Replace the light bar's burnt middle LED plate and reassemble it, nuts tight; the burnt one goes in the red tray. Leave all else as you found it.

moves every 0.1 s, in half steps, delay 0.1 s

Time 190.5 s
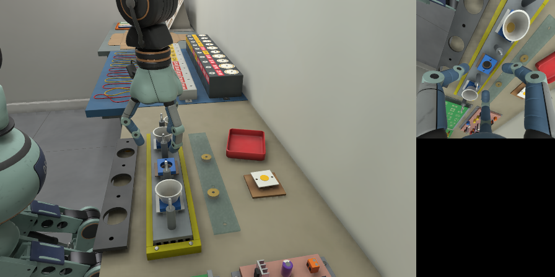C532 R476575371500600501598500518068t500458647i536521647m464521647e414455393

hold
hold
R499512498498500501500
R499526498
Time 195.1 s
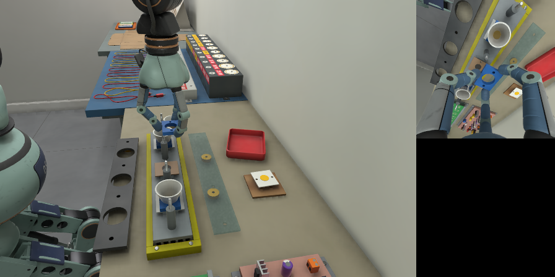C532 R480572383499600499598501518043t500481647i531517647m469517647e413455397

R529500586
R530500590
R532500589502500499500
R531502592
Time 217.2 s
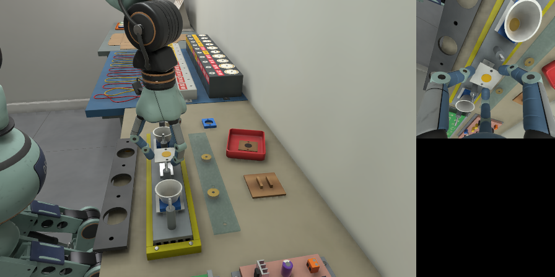C532 R477587372500600501598500518050t500469647i530518646m471517647e422460392

R500522500
R500512500
R500506500
hold
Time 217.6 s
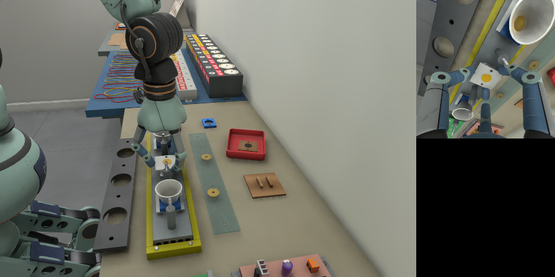C532 R477590372500600501598500518050t500469647i530518646m471517647e424461391

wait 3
R499500498
R495500496497502499500
R496502497
R499506498500502500500
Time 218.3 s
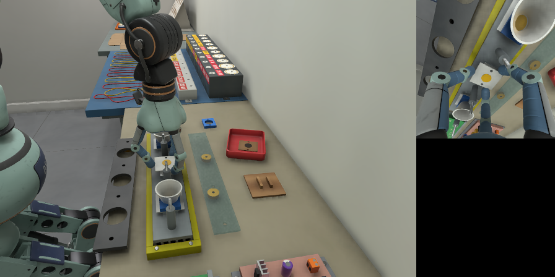C532 R476590371500600500599500517050t500469647i530518646m471517647e423461391

R500514500
R500518500
R500514500
R500508500
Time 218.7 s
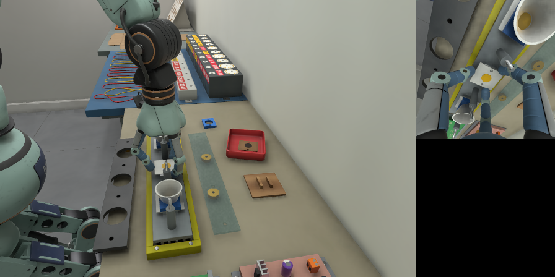C532 R476593371500600500599500516050t500469647i530518646m471517647e425462391

R500504500
Ri494499499
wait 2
Ri497499499m503499499
Rt500499500i500499500m500499500
Rt500498500i502501500m498501500
Rt500495500i503502500m496503500
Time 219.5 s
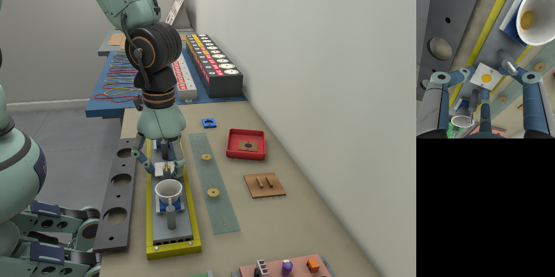C532 R476594371500600500599500516052t500468647i531518647m470517647e426463391

Rt500491500i507505500m493505500
Ri505503500m496503500
Ri502501500
Ri499499500
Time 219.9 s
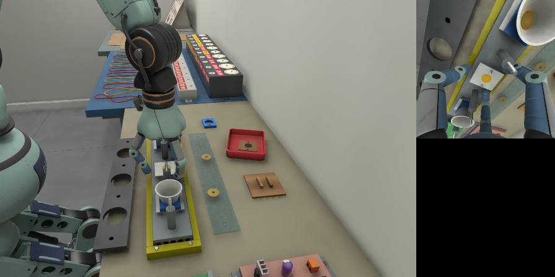C532 R476594371500600500599500516066t500460647i536521647m465520647e426463390

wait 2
R500492500
R500482500
R498466501
R500450500
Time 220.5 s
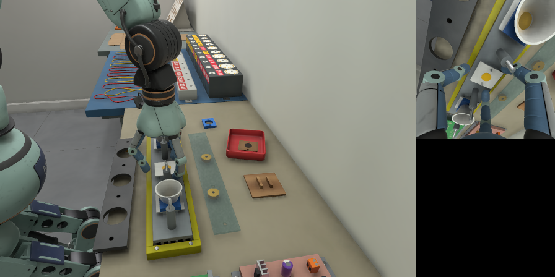C532 R476591371500600500599500516065t500460647i535520647m465520647e423461391

R500436500
R500432500
R503440505
R505454513t500498500i501501500m499501500
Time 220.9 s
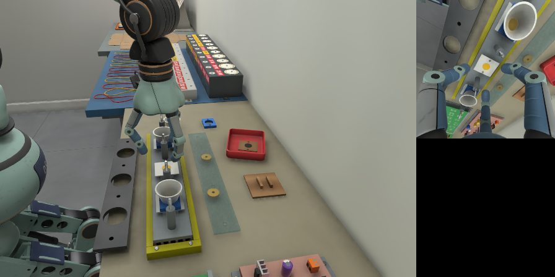C532 R476577371500600500599500516065t500459647i535520647m465520647e414456393

R510472529
R516486544
R520496562
R525500575i501500500
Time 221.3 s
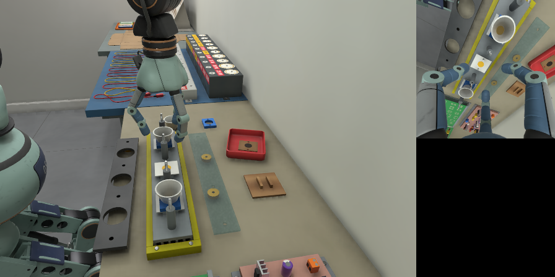C532 R479572379500600500599500516067t500458647i536521647m464521647e413455396

R528500585
R529500588
R531504592502498499500
R530508590
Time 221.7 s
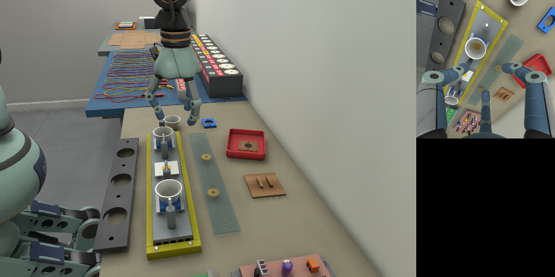C532 R485572397500600499599500517068t500458647i536521647m464521647e416457401

R529518586
R529530586
R528544585
R528552580
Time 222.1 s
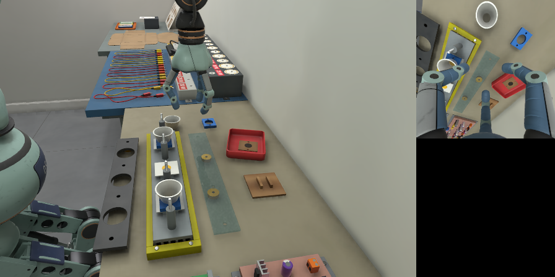C532 R491577417500600499598500517068t500458647i536521647m464521647e424463408

R526554577
R525554575
R521548563502498499500
R516542548
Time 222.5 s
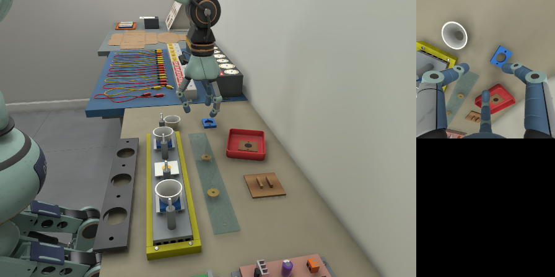C532 R497589433500600499598500517068t500458647i536521647m464521647e433472415

R510534529
R505526513
R503516505
R501510502
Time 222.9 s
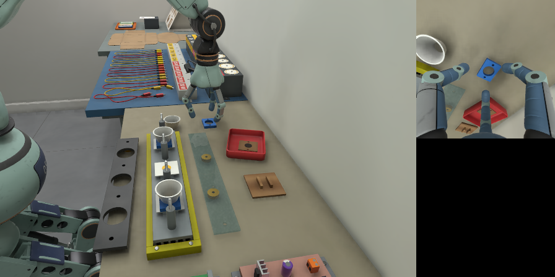C532 R499596439500600500598500518068t500458647i536521647m464521647e436476418

hold
hold
hold
hold
hold
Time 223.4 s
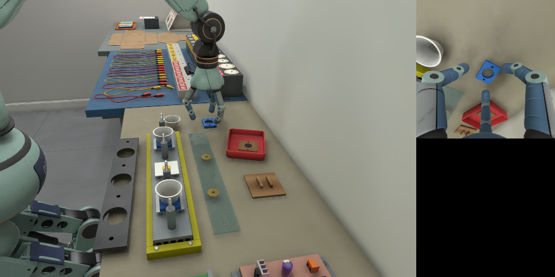C532 R499597439500600500598500518068t500458647i536521647m464521647e437476418

R496508497
R492518497
R495522498
R497520499
R500514500
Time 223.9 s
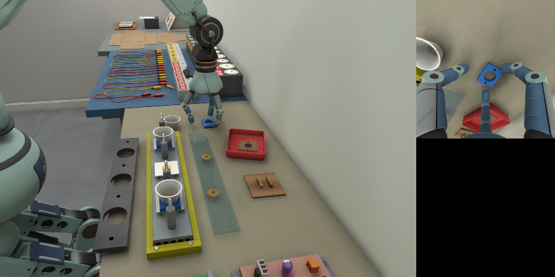C532 R498600438500600500598500518068t500458647i536521647m464521647e438478419

R500508500
R500504500
hold
Rt500506500i495497500m505497500
Rt500512500i490494500m511494500
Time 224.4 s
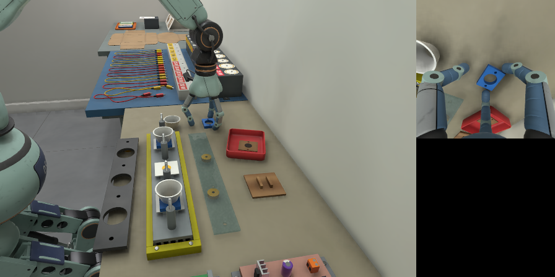C532 R498602438500600500598500518068t500458647i536521647m464521647e438478419

Rt500513500i490494500m511493500
Rt500513500i489494500m511493500
Rt500513500i500502500m500500499
Rt500501499i495499498m505498498
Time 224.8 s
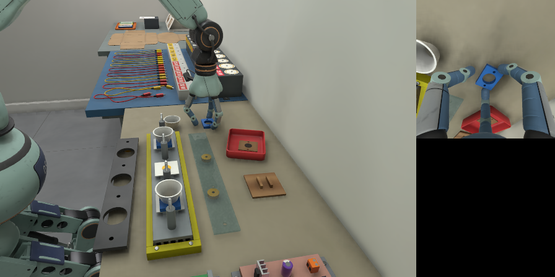C532 R498601438500600500598500518048t500473647i531515648m470516648e438478419

Rt500501498i490497497m510496497
Rt500502497i486494496m515493496
Rm514493496
hold
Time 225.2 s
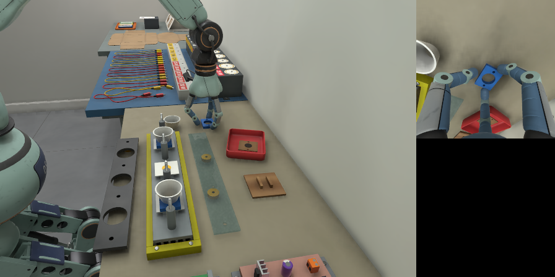C532 R498602438500600500598500518043t500477645i530514647m470514647e438478419

hold
R500490500i487497496
R499474498
R498452496
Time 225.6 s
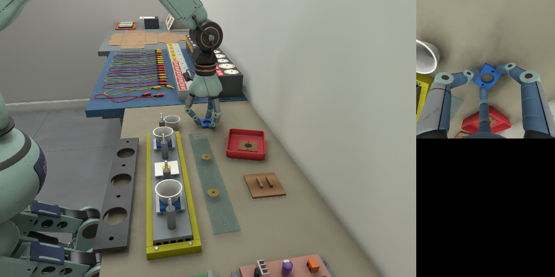C532 R498600438500600500598500518041t500479644i530513646m470512647e437477418

R498434492m514498496
R493422477
R486420460
R479426441
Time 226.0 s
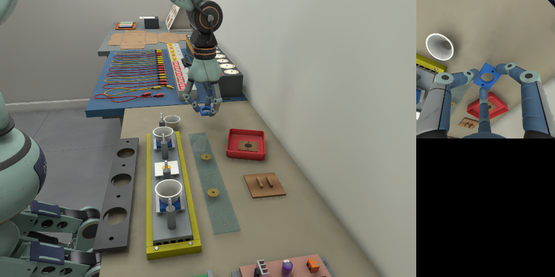C532 R497588436500600500598500518041t500479644i530513646m470512647e432471416

R476438427
R474454419
R471470414
R470484410
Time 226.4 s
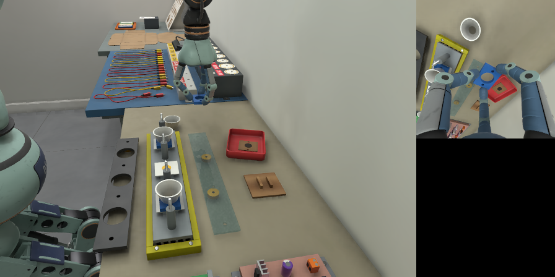C532 R492574421501600501598499518041t500479644i530512646m470512647e421461408

R468494406
R469500408
R470500405
R469500408
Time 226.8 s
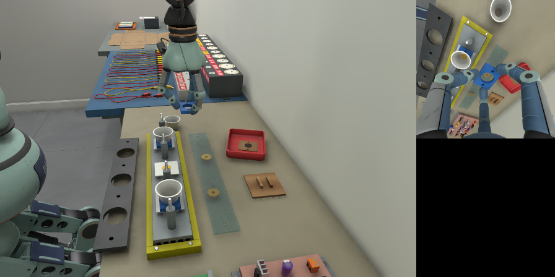C532 R484572399500600501598499518041t500479644i530512646m470512646e414456400

R470500410
R473502417496500502500
R475504425
R481510440
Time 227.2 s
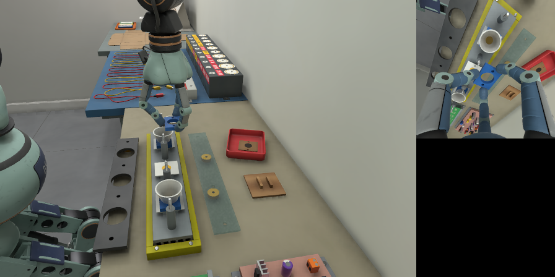C532 R478572380500600500598500518041t500479644i530512646m470512646e412455396

R485516458
R492530475
R495544487
R499548494
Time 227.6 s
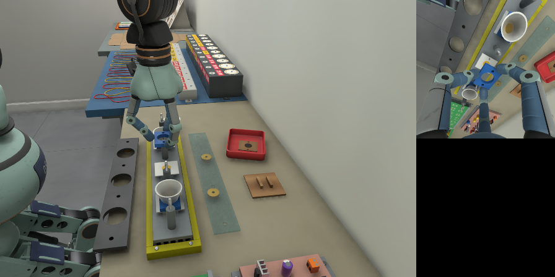C532 R475577371500600500598500518041t500479644i530512646m470512646e415456393

R500542500
R501534502
R500526500
R500518500
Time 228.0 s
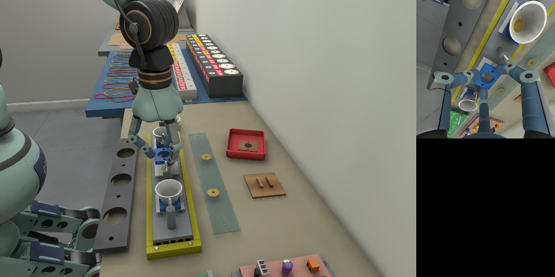C532 R475586371499600500598501518041t500479644i530512646m470512646e420459392

R500512500
hold
Ri487498497
hold
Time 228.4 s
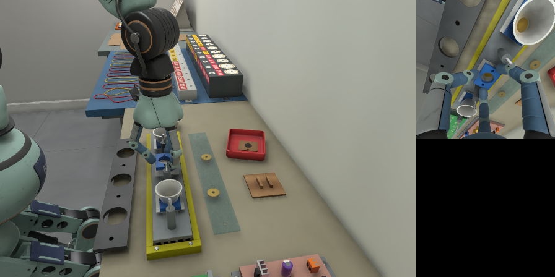C532 R475588371500600500598500518041t500479644i530513646m470512646e421460391

hold
hold
R503502501
R503504501502498499500
R503512501
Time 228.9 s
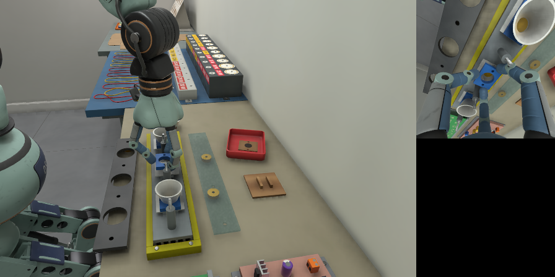C532 R476588371500600500598500518041t500479644i530513647m470512646e422460391

R500518500
R500516500
R500510500
hold
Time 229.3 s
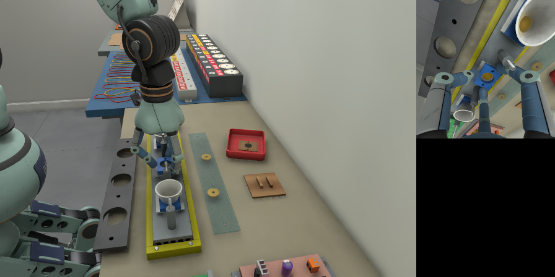C532 R476591371500600501598500519041t500479644i530513647m470512646e424461391

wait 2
Ri493499499m507499499
Rt500501500i499500500m501500500
Rt500498500i502501500m498501500
Rt500495501i503502500m497502500
Rt500486501i508506499m492506499
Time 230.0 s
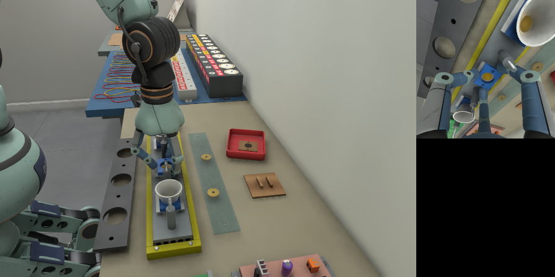C532 R476591371500600501598500519046t500477644i532514647m468513647e424461391

Rt500485502i507507500m493507500
Rt500488501i502505500m498505500
Rt500494501i498502500
Rm502501500
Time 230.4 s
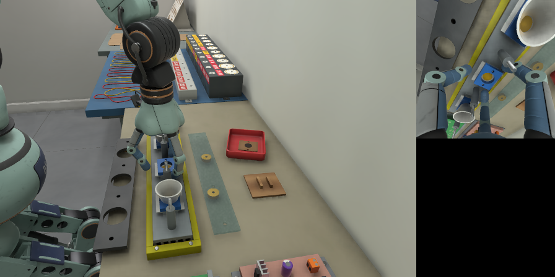C532 R476591371500600501598500519065t500462646i537520647m463519647e424461391

Rt500498501i498500500
Rt500499500
Rm501500500
hold
R500496500
R500486500
R500468500
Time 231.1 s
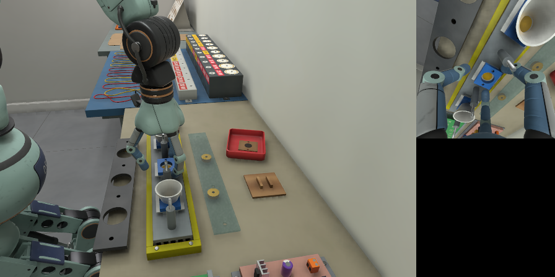C532 R476590371500600500598500519064t500460646i535520647m465520647e423461391

R500448500
R500434500
R498428501
R499440512
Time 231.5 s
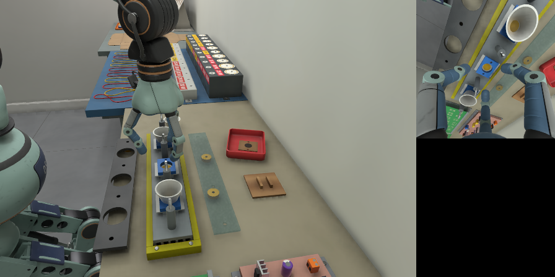C532 R476577371500600500598500519064t500460646i535520647m465520647e414456393

R498466528
R499488550
R497496578
R495500595
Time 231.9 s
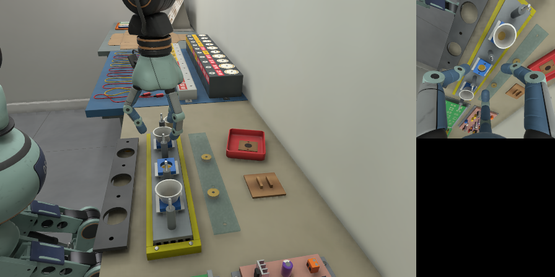C532 R475572382500600500598500519064t500460646i535520647m465520647e410454397

R496500606
R495500608
R495500608
R496506606
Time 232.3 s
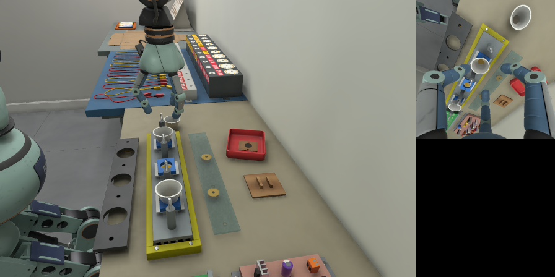C532 R474572405500600499598500519064t500460646i535520647m465520647e407453403

R495512608503502501500
R496528601
R495548588
R498558566502500499500
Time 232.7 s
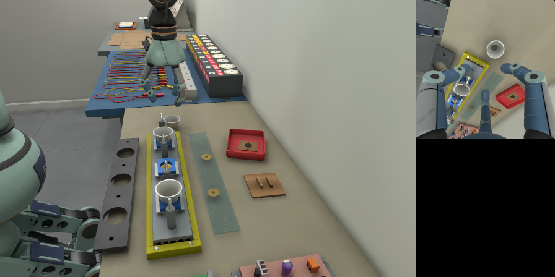C532 R473578426500600500598500518064t500460646i535520647m465520647e412456409

R499558546
R498548523
R499538507
R500528500
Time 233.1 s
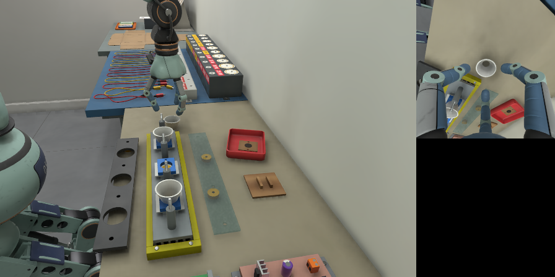C532 R473589433500600500598500518064t500460646i535520647m465520647e418461413

R500518500
R500508500
hold
hold
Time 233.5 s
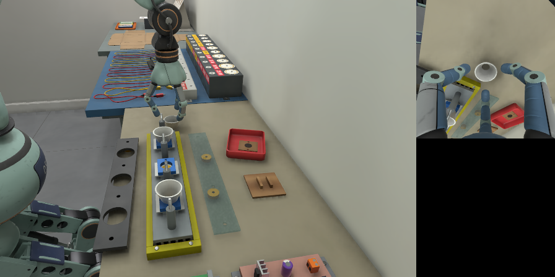C532 R473591433500600500598500518064t500460646i535520647m465520647e420462414

R500500500
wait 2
R502510499
R502520499
R502522499
R500520500
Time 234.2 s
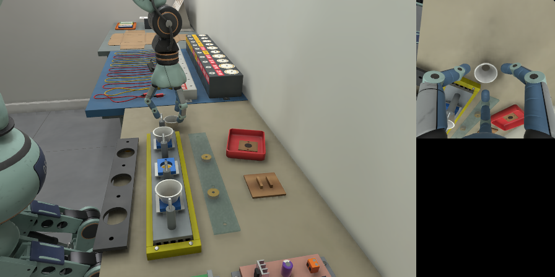C532 R473594433500600500598500518064t500460646i535520647m465520647e422463415

R500516500
R500510500
hold
hold
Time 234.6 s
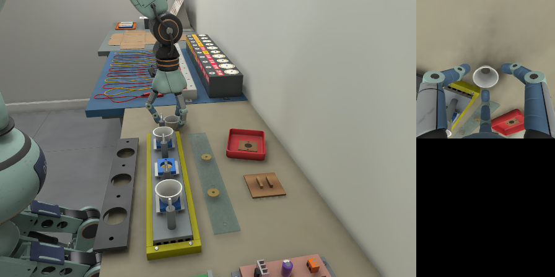C532 R473597433500600500598500518064t500460646i535520647m465520647e423464415

R500500500t500505500i496498500m505498500
hold
Ri496498500m505498500
Rt500505500i496498500m504497500
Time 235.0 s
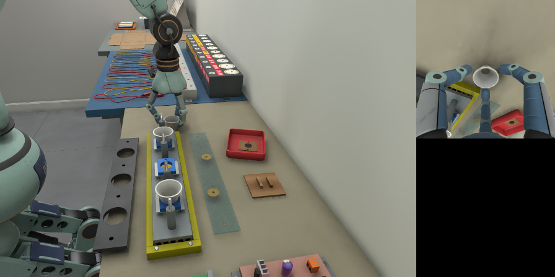C532 R473597433500600500598500518056t500465646i532518647m469518647e423464415

Ri496498500m504497500
Rt500504500i496498500m504497500
Rt500504500i496498500m504497500
Rt500504500i496498500m505497500
Rt500501499i498499499m503499499
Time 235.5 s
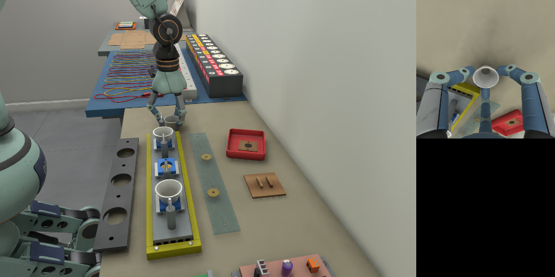C532 R473597433500600500598500518046t500470647i527516647m474515647e423464415

Rt500504499i494496498m507497498
Rt500507498i489494496m510494496
Rt500509498i489494496m511494496
Rt500508497i489494496
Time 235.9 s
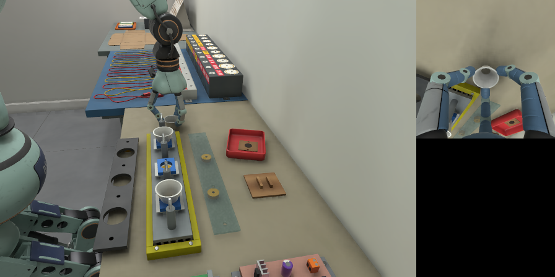C532 R473597433500600500598500518043t500471646i526515646m475514647e423464415

hold
hold
R500488500
R500472500
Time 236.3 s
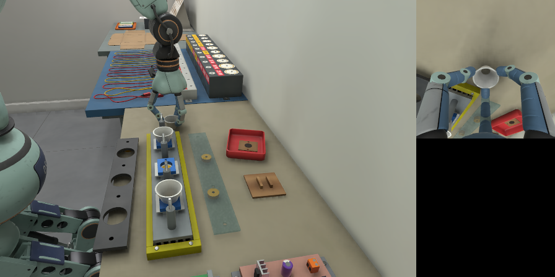C532 R473596433500600500598500518043t500471646i526515646m475514646e423464415

R500448500
R501428497
R500418491
R501416479
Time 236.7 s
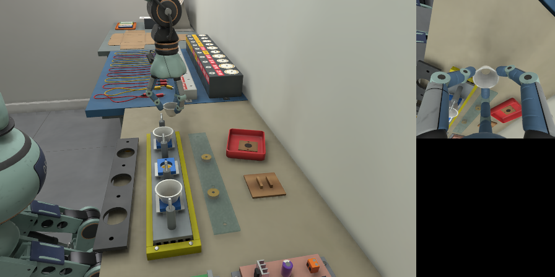C532 R473581432500600500598500518043t500471646i526515646m475514646e414458411

R504422455
R506434432
R505460414
R505482401
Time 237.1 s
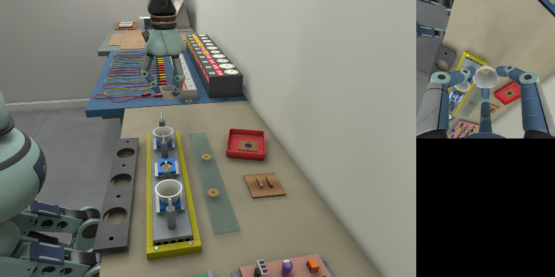C532 R474567418500600501598499518043t500471646i526515646m475514647e405452405

R506496398
R506500398
R505502396
R505502401
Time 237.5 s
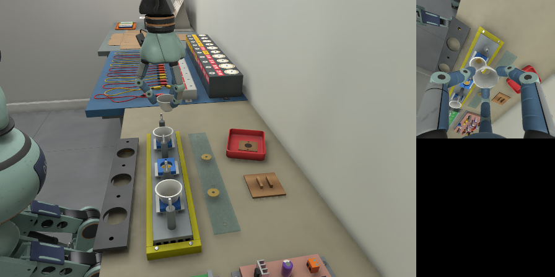C532 R475567396500600501598500518043t500471646i526515646m475514647e405452400

R507502400
R505502405
R505504421
R504510442
